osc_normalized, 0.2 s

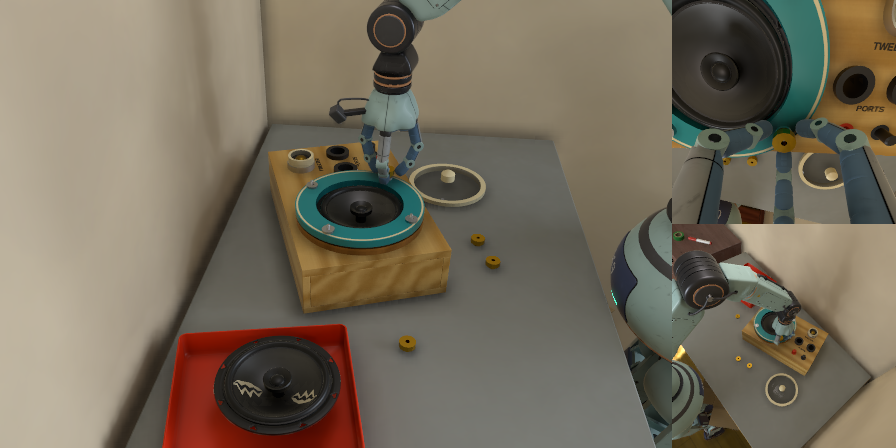R 502 -20 133, 0 0 -100, 4 -100 0, 30, tips 0 -23 146, 20 11 147, -20 11 147. Base. Camera 318 918 688, 23 -78 -58, -96 -28 1

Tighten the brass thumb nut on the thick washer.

[0.001, 0.002, 0.002, -0.001, -0.001, 0.671, 0.57, 0.000, 0.000, 0.000, 0.000, 0.000, 0.000, 0.000, 0.000, 0.000, 0.000, 0.000, 0.000]
